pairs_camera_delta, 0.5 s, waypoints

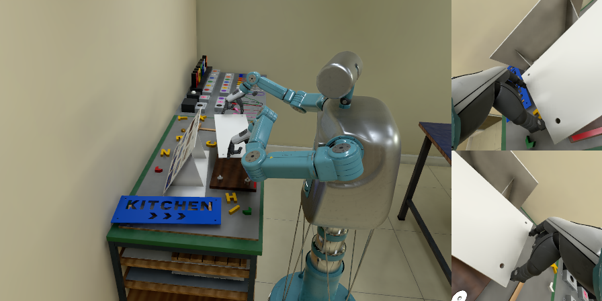R 37 -201 1934, -3 86 51, -100 0 -5, 63, tips 11 -4 123, 15 104 124, 6 44 74. L 58 26 1552, -1 87 49, 100 -2 7, 59, tips 15 5 123, 16 -94 127, 7 -43 74. Base. Camera 1820, 2 -86 -50

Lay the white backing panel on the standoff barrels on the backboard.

R: position x=+11 y=+41 z=+21 rotation rx=-0.5 ry=+2.8 rz=+1.6 grip=+1 thumb thumb_x=+8 thumb_y=-1 thumb_z=+0 index index_x=+5 index_y=+5 index_z=-2 middle middle_x=+0 middle_y=+0 middle_z=+0 | L: position x=-14 y=+33 z=+29 rotation rx=+0.7 ry=+3.9 rz=+2.5 grip=-3 thumb thumb_x=+5 thumb_y=-1 thumb_z=+0 index index_x=+5 index_y=+5 index_z=+1 middle middle_x=+0 middle_y=-1 middle_z=-1 | base forward=+0 left=+0 turn_left=+0.0
